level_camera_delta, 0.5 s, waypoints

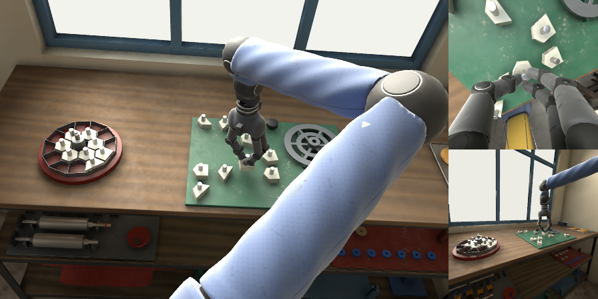R 131 890 778, 9 99 -6, 85 -11 -51, 2, tips 0 -13 177, 15 16 178, -15 8 177. Base. Camera 986, 6 74 67, 100 -7 0

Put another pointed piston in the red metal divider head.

R370463492500500500498t500507497i500492497m500498499 B500500500
